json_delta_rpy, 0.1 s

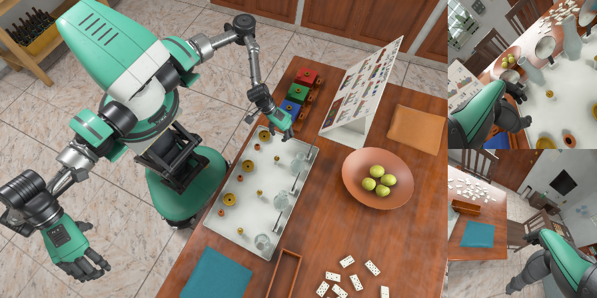R 397 -417 435, 0 0 -100, 94 -34 0, 96, tips 15 -12 123, 21 106 124, 4 106 125, -13 107 122, -28 104 102. L 504 262 125, 1 0 -100, -99 -11 -1, 32, tips 15 -23 125, 24 -70 126, 7 -70 125, -10 -41 64, -22 -40 57. Base. Camera 755 -260 1092, -36 31 -88, 78 62 -10

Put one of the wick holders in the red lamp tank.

{"left": {"position": {"x": 9.4, "y": -17.0, "z": -3.0}, "rotation": {"roll": 0.0, "pitch": 0.4, "yaw": 0.0}, "ring": {"ring_x": 0.0, "ring_y": 1.0, "ring_z": 1.3}, "little": {"little_x": 0.7, "little_y": 0.0, "little_z": 1.4}}}
